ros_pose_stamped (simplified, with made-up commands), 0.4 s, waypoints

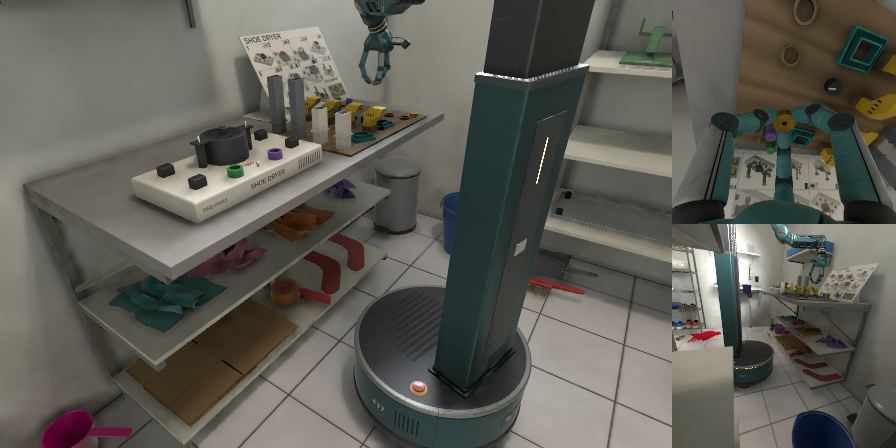R 518 -202 921, 0 12 -99, -1 99 12, 21, tips 0 -18 151, 17 10 151, -17 10 152. Base. Camera -515 821 1199, 67 -54 -50, -64 -77 -2
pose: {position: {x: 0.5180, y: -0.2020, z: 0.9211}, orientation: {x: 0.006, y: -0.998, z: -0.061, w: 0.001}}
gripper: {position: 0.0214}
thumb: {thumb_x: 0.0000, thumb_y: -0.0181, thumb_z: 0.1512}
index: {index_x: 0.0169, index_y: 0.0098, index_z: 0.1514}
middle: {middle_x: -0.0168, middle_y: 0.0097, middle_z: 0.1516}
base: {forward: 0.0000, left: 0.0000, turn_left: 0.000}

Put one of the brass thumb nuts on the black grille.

pose: {position: {x: 0.5121, y: -0.1871, z: 0.9442}, orientation: {x: 0.032, y: -0.998, z: -0.061, w: 0.002}}
gripper: {position: 0.0068}
thumb: {thumb_x: 0.0000, thumb_y: -0.0056, thumb_z: 0.1451}
index: {index_x: 0.0005, index_y: 0.0007, index_z: 0.1424}
middle: {middle_x: -0.0008, middle_y: -0.0013, middle_z: 0.1416}
